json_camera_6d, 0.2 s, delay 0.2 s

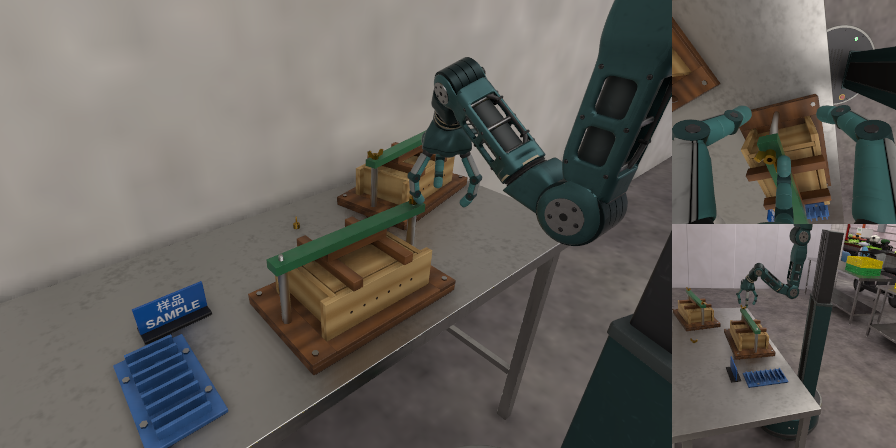R 212 -63 857, 2 86 51, -13 51 -85, 83, tips 0 -51 152, 45 26 152, -40 23 152. Base. Camera 573, -2 -86 -51
{"arm": {"position": [0.212, -0.063, 0.857], "rotation": [0.991, 0.054, -0.122, -0.132, 0.507, -0.852], "gripper": 0.083, "thumb": [0.000, -0.051, 0.152], "index": [0.045, 0.026, 0.152], "middle": [-0.040, 0.023, 0.152]}, "base": [0.000, 0.000, 0.000]}

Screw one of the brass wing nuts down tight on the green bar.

{"arm": {"position": [0.187, -0.075, 0.882], "rotation": [0.992, 0.048, -0.118, -0.126, 0.505, -0.854], "gripper": 0.087, "thumb": [0.000, -0.052, 0.152], "index": [0.045, 0.026, 0.152], "middle": [-0.045, 0.026, 0.153]}, "base": [0.000, 0.000, 0.000]}
